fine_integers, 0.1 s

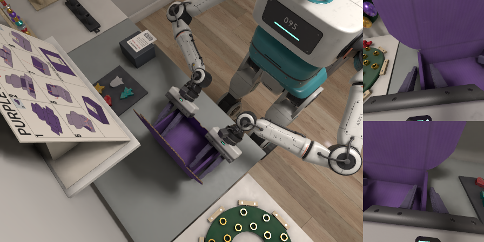R 601 -113 827, 83 3 -56, 3 -100 -1, 43. L 596 106 828, 79 -2 -62, -1 -100 1, 44. Base. Camera 786 244 1767, -26 -32 -91, -76 64 0
60092,-11294,82695,-27520,-287,-14680,4259,59616,10620,82810,28148,-136,13655,4362,0,0,0

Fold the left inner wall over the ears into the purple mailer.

60059,-11474,81491,-27280,-67,-15383,4361,59708,10620,82710,28162,-138,13625,4362,-9,1,0
